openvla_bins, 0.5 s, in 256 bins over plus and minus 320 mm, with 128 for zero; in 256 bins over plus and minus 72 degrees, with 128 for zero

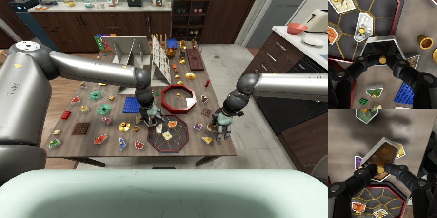R 303 99 639, 1 58 81, 16 80 -58, 8, tips 0 -16 144, 23 77 145, 0 10 147, -23 77 145. L -80 64 662, 2 56 83, -99 12 -6, 8, tips 0 15 144, 23 -81 144, 0 -11 146, -23 -81 144. Base. Head 0 56. Camera 725, 0 -56 -83

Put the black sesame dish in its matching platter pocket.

128 128 128 128 128 128 0 128 128 128 128 128 128 128 128 128 128 128 128 175 110 145 128 145 151 0 128 128 128 128 128 128 128 128 128 128 128 128 128 128 128 128 128
